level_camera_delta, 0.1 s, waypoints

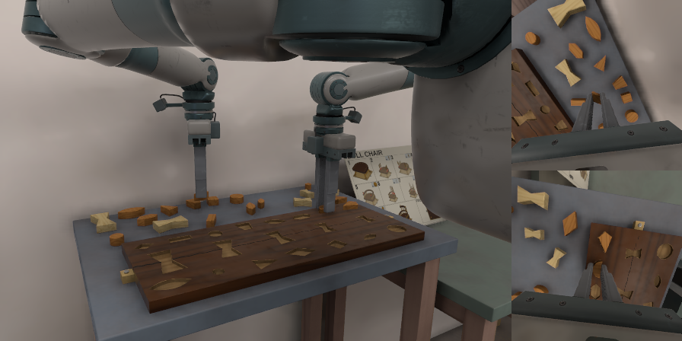R 159 284 854, 0 100 0, 46 0 -89, 19. L -124 257 870, 0 100 0, -13 0 99, 17. Base. Camera 318, 0 23 97, 100 0 0

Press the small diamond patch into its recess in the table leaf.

R500502500499501499489 L500500501500499500491 B500500500
